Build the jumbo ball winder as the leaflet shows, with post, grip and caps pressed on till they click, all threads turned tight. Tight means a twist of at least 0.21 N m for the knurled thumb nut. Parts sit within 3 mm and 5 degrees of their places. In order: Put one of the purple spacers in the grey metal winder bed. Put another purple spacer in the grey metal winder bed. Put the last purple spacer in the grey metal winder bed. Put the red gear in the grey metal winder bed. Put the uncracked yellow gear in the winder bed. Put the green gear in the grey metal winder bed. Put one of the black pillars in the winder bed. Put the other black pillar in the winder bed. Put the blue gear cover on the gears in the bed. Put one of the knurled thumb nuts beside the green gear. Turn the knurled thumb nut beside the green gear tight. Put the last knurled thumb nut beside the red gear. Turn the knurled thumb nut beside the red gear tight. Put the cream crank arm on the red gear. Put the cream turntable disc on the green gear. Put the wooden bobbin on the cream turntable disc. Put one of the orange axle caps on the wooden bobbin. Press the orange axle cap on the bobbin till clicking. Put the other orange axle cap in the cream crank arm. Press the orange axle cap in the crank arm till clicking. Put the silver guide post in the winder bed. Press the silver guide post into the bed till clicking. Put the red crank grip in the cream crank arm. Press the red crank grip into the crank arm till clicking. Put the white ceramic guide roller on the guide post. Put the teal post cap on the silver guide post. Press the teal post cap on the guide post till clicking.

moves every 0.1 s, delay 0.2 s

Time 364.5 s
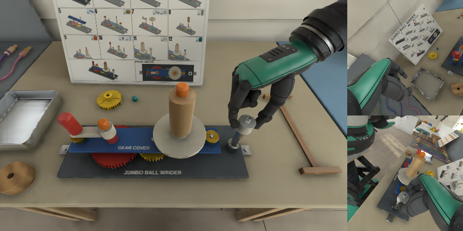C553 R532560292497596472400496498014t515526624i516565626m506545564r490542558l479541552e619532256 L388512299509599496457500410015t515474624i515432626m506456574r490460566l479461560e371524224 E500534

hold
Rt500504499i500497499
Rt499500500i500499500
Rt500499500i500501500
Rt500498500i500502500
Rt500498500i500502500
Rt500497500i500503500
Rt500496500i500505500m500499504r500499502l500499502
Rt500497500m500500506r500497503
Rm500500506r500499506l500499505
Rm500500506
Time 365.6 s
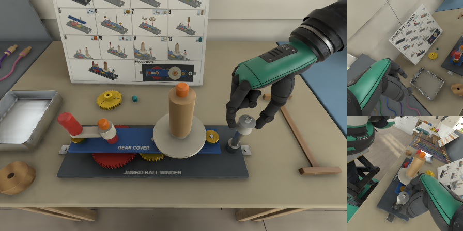C553 R532560292497596472400496498021t515522624i515571626m506544566r490541559l478540553e619532256 L388512299509600496457500410015t515474624i515432626m506456574r490460566l479461560e371524224 E500534

R500498507500501500500m500500502l501499504
R500494520501503500500m500500502r500500502l500500502
R494490531501505500500t500502500i500498500m500500502r500500502l500500502
R485486533501508499500t500506499i500494499m500499501r500500501l501500500
R473491530501510499500t500502500i500497500m500500501r500500501l501500501
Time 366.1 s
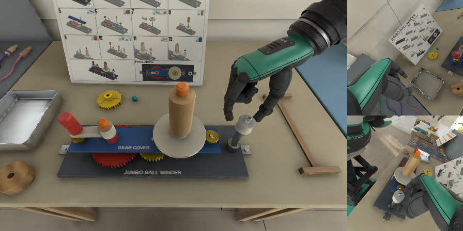C553 R532558297496596473400496501023t515521624i515573626m506544572r490540564l478539559e618532258 L388512299509600496457500410015t515474624i515432626m506456574r490460566l479461560e371524224 E500534

R463501527502511499500t500502500i500498500e479495527
R456511524502510499500t500505499i500495499m500500499r500500499l500500499
R453515523502511498500t500501500i500499500m500500501r500500501l499500500
R453517523502511499500t500504499i500495499m500500499r500500499l500500499
R453517523502511499500t500499501i500502501m500500501r500500501l500500501
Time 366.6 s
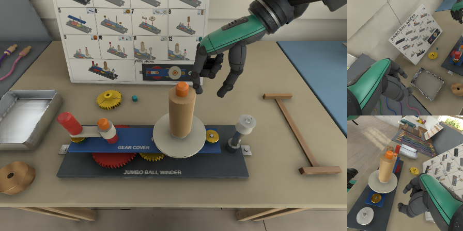C553 R515558311493597475401498517014t515526624i516567625m506544573r490541565l479539559e608531271 L388512299509600496457500410015t515474624i515432626m506456574r490460566l479461560e371524224 E500534

R453518522502511499500i499501500e469498523
R453517522502511499500
R453517522503511499500t500499500
R454517522502511499500
R457517521502510499500
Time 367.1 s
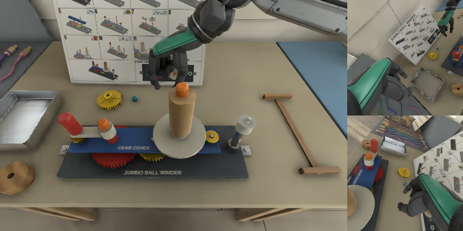C553 R492566323491597478406500535015t515526625i515568625m506543574r490540566l478539560e592531283 L388512299509600496457500410015t515474624i515432626m506456574r490460566l479461560e371524224 E500534

R462516518502509499500e466498513
R471515514502507499500
R481514509
R490512505501502500500
hold
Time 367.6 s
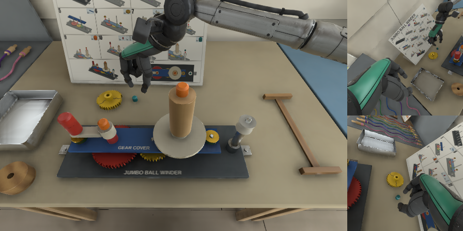C553 R473574332491598481412501548015t515525624i515568625m506543574r490540566l478539560e574531291 L388512299509600496457500410015t515474624i515432626m506456574r490460566l479461560e372524224 E500534

hold
hold
R498507496500501501500
R497513494
R497516495
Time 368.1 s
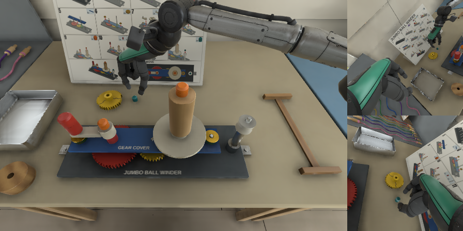C553 R471577333491598482413501549015t515525624i515568625m506543574r490540566l478539560e572532291 L388512299509600496457500410015t515474624i515432626m506456574r490460566l479461560e371524224 E500534

R499512498
R500510499
R501507500
R500504500
hold
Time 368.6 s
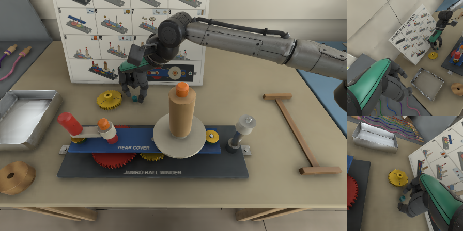C553 R470583331490598482413500550015t515525624i515568625m506543574r490540566l478539560e572535291 L388512299509599496457500410015t515474624i515432626m506456574r490460566l479461560e371524224 E500534

hold
Rt500503500i500498500
Rt500505500i500496500
Rt500505500i500496500
Rt500505500i500496500
Rt500505500i501496500
Ri501496500
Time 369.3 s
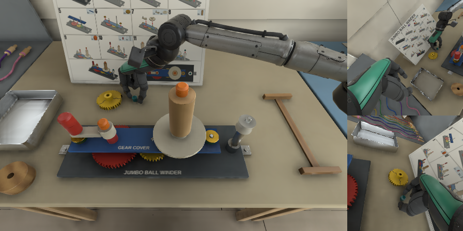C553 R470584331490598482413500550011t515528624i515565625m506543574r490540566l478539560e572536291 L388512299509600496457500410015t515474624i515432626m506456574r490460566l479461560e371524224 E500534

Rt500505500i501496500
Rt500505500i500496500
Rt500501500i500499500
Rt500505498i500496498m500500499r500500499l500500499
Rt501508497i501493497m500500497r500500497l501500497
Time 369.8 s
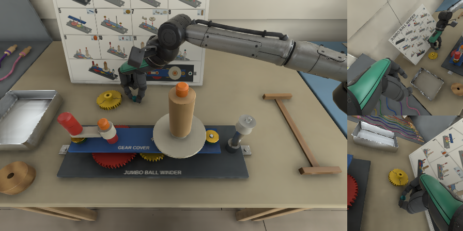C553 R470584331490598482413500550004t515533625i516560626m506543574r490540566l478539560e572535291 L388512299509600496457500410015t515474624i515432626m506456574r490460566l479461560e371524224 E500534

hold
Rt500508498m500500497r500500497
Rm500500497r500500497l500500497
Rm500500497
Rm500500497r500500497
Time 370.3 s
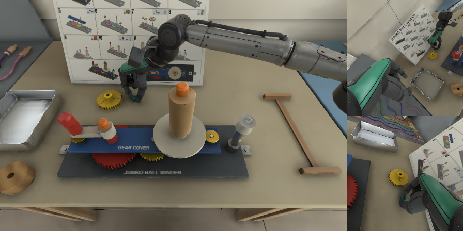C553 R470584331490598482413500550002t515534624i516560625m507544571r490540563l479539557e572536291 L388512299509599496457500410015t515474624i515432626m506456574r490460566l479461560e371524224 E500534

R500499500m500500497r500500497l500501498
R500498500
R500496500m500500497r499501498
R500493500
R504488497501499500500t501507498m500501498r500501499l500501499
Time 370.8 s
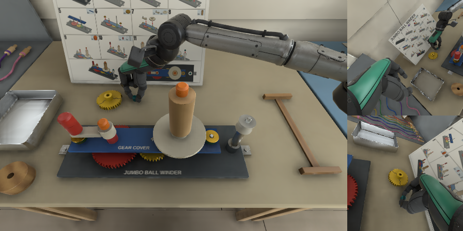C553 R470584331490598482413500550002t515534624i516560625m507544567r490540559l479540553e572535291 L388512299509599496457500410015t515474624i515432626m506456574r490460566l479461560e371524224 E500534

R512482492501497500500e514490497
R523478485500495500500e524489493
R532477479499492500500e532492489
R538477475499490500500e537495485
R541478473500489500500e538496483
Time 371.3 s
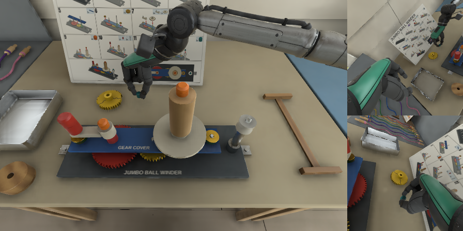C553 R476576327491598482411500545003t515534624i516560625m507545564r490541558l478541552e577532290 L388512299509599496457500410015t515474624i515432626m506456574r490460566l479461560e372524224 E500534

R542478473500489500500
R542478472499489500500
R541477472499489500500
R541478472499489500500
R542478472499489499500e528495475
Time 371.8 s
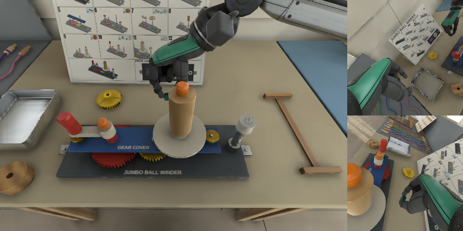C553 R497565314493598482404499529003t515534624i516560625m507545564r490541558l478541552e596530281 L388512299509599496457500410015t515474624i515432626m506456574r490460566l479461560e371524224 E500534

R542479472498489499500e526494474
R541478473499489500500e525495473
R540479473499489500500e523498473
R538482475499490500500e519497474
R533484478499491499500
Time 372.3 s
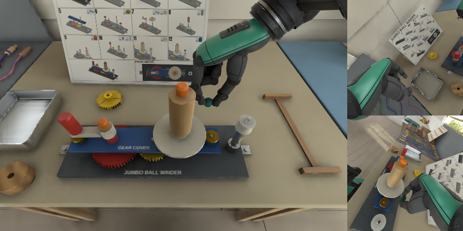C553 R518554301497598481401499511003t515534624i516560625m507545564r490541558l478541552e611528268 L388512299509599496457500410015t515474624i515432626m506456574r490460566l479461560e371524224 E500534

R526491483499493499500
R517499488
R510503494
hold
R501500499499499500500
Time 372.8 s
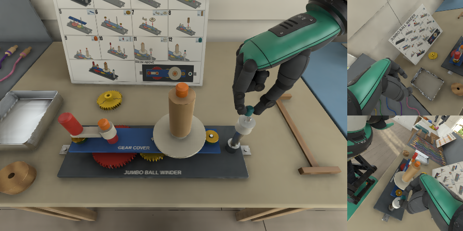C553 R531550292500598480400500500003t515534624i516560625m507545564r490541558l478541552e618528257 L388512300509599496457500410015t515474624i515432626m506456574r490460566l479461560e371524224 E500534

hold
hold
R500502500
R501505499
R501505499t503507498r499501500
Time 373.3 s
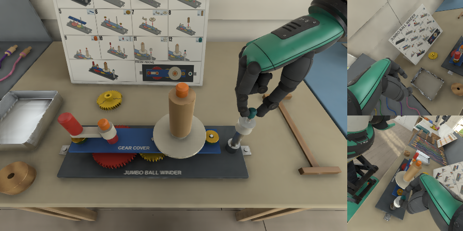C553 R532551292500598480400500499003t515534624i516560625m507545564r490541558l478541552e619528256 L388512299509599496457500410015t515474624i515432626m506456574r490460566l479461560e371524224 E500534

R500504499
R500503500
R500504500
R500504500t500507498i501493499
R500503500
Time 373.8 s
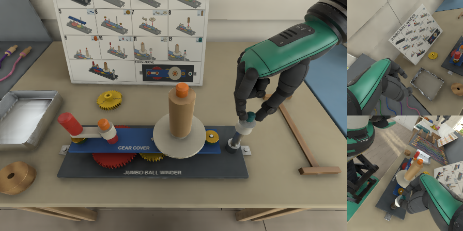C553 R532553292500598479400500499003t517535624i516560625m507545564r490542558l478541552e619529256 L388512299509600496457500410015t515474624i515432626m506456574r490460566l479461560e371524224 E500534

R500502500
hold
hold
hold
Rt499503499i500496499
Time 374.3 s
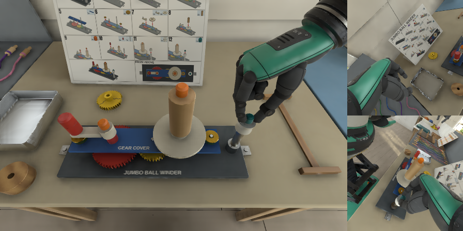C553 R532554292500598479400500499003t517535624i516560626m507545564r490542558l478541552e619529255 L388512299509600496457500410015t515474624i515432626m506456574r490460566l479461560e371524224 E500534

Rt500499500i500499500
Ri500501500
Rt500499500i500502500
Rt500498500i500503500
Rt500497500i500503500
Rt500495500i500505500m500500502r500499502l500499502
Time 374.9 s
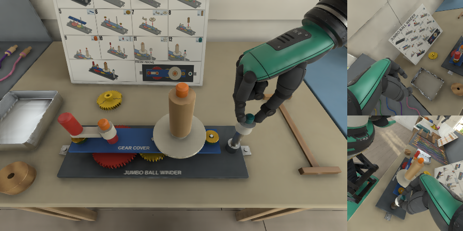C553 R532554292500598479400500499005t516533625i516561626m507545564r490542558l478541552e619529255 L388512299509599496457500410015t515474624i515432626m506456574r490460566l479461560e371524224 E500534

Rt499496500i499504500m500499506r501498504l501498503
Rm500500505r501497504l501498503
Rm500500503r500499505l501498503
R500495500m500500502r500500504
R500488501m499500502r500501504l500500502
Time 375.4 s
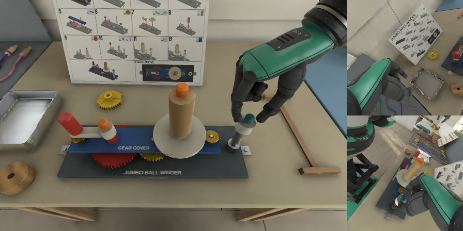C553 R532554292500598479400500499013t516528625i515567626m507544569r490540561l479539555e619529255 L388512299509600496457500410015t515474624i515432626m506456574r490460566l479461560e371524224 E500534

R500486501t500506500i501493500m499499505l500501503
hold
Ri501492500m500500503
Rt499505500i500493500
Rt499504500i500493500
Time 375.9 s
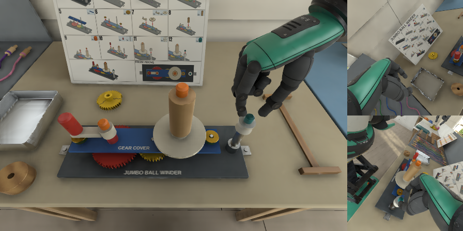C553 R532550292500598480400500499006t515531625i516562626m506543573r490540566l479539559e619528256 L388512299509600496457500410015t515474624i515432626m506456574r490460566l479461560e371524224 E500534

Rt500505500i501492499
Rt500505500
Rt500505500
Rt500505500
R500502500t501505498i501495498
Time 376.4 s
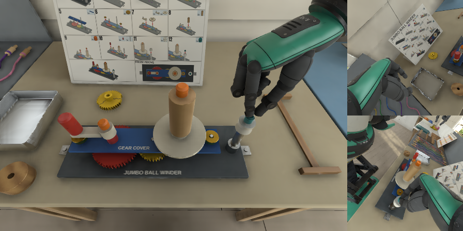C553 R532550292500598480400500499000t515538625i517552626m506544574r490540566l479539560e619528256 L388512299509599496457500410015t515474624i515432626m506456574r490460566l479461560e371524224 E500534

R500504500t501505498i501494498m500500497r500500498l500500498
R501506499r500500497
R501507499m500500497l501500497
R500509500t500509497i501491497m500500497r500500497
R500509500t500508497i501492497m500500497l500501498
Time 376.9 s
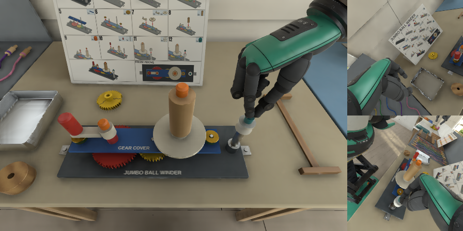C553 R532551292500598480400500499000t515540624i517551625m506544572r490540565l479539558e619529256 L388512299509599496457500410015t515474624i515432626m506456574r490460566l479461560e371524224 E500534

R501509500r499501498
R501506500r499501498l500501499
R501502500m500500499
R501498500t501507498i501495498
R501496500t501499499i500503500m500500502r500500502l500500501
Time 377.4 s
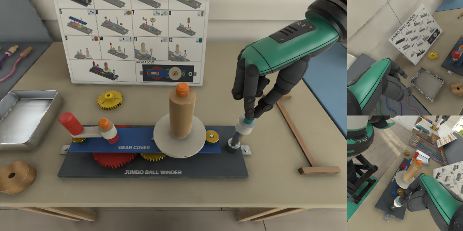C553 R532552292500598480400500499000t515539624i517550625m506544569r490541561l479540555e619529256 L388512300509599496457500410015t515474624i515432626m506456574r490460566l479461560e372524224 E500534

R501495500t500491500i498513501m500500505r500501503l500500502
Rt500488500i498517501m500500506r500501503
R500502499i499513500m500500502r500500502l500500502
R500509499m500500502r500500502
R500511500
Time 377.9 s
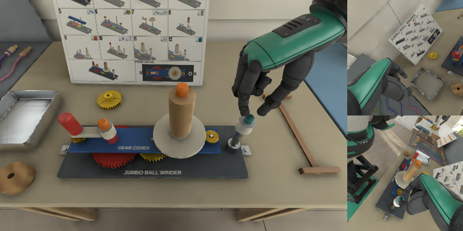C553 R532550292500598480400500499004t515533624i516560626m506544573r490542563l478540557e619529256 L388512299509600496457500410015t515474624i515432626m506456574r490460566l479461560e371524224 E500534

R500509500i499500500r500499501l500499501
R500505500r500499501
hold
Rl501500501
Rt500502500i500497500l501500501
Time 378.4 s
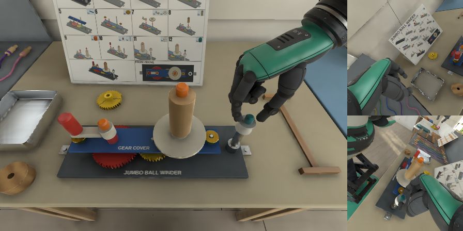C553 R532554292500598479400500499013t515527624i515566625m506544575r490541565l478539559e619530256 L388512299509600496457500410015t515474624i515432626m506456574r490460566l479461560e371524224 E500534

Rt500504500i501495500
Rt500504500
Rt500504500i501495500
Rt500503500i500495500
Rt500503500i500495500
Rt500501500i500500499
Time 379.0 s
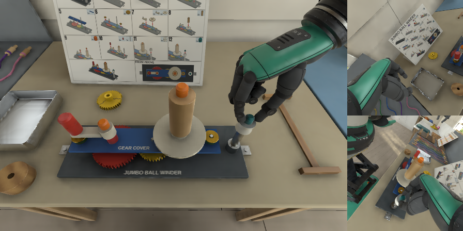C553 R532554292500598479400500499005t515532624i516561626m506544575r490541566l479539560e619530256 L388512299509600496457500410015t515474624i515432626m506456574r490460566l479461560e371524224 E500534

Rt500504499i501495498m500500499
Rt501509497i502490496m500500497r500500497l500500498
Rt501512496i502486496l501500497
Rm500500497r500500497
R500497500m500500497r500500497l501501497
